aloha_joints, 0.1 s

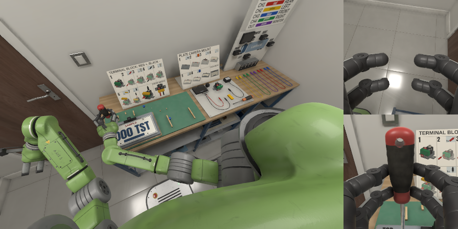R joints -55 -12 73 27 76 60 -15, 581 171 229, 100 6 -6, 6 -100 -1, 25, tips 18 -19 146, 18 21 147, -18 18 146, -18 -16 146. L joints 18 -10 59 73 4 -135 -160, 435 500 216, -10 70 -71, 99 15 0, 30, tips 18 23 130, 18 -23 131, -18 -23 130, -18 23 130. Torso joints 784. Base. Camera 99 -25 759, 52 -22 -82, -39 -92 0
[0.320, -0.170, 1.028, 1.282, 0.066, -2.349, -2.790, 0.24, 0.018, 0.023, 0.130, 0.018, -0.023, 0.131, -0.018, -0.023, 0.130, -0.018, 0.023, 0.130, -0.956, -0.216, 1.270, 0.475, 1.329, 1.051, -0.266, 0.20, 0.018, -0.019, 0.146, 0.018, 0.021, 0.147, -0.018, 0.018, 0.146, -0.018, -0.016, 0.146, 0.784, 0.000, 0.000, 0.000]

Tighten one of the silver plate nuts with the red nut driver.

[0.319, -0.170, 1.028, 1.282, 0.066, -2.350, -2.789, 0.24, 0.018, 0.023, 0.130, 0.018, -0.023, 0.130, -0.018, -0.023, 0.130, -0.018, 0.023, 0.130, -0.925, -0.303, 1.327, 0.520, 1.384, 0.920, -0.256, 0.08, 0.018, 0.006, 0.134, 0.018, -0.020, 0.124, -0.018, -0.019, 0.124, -0.018, 0.018, 0.128, 0.784, 0.000, 0.000, 0.000]
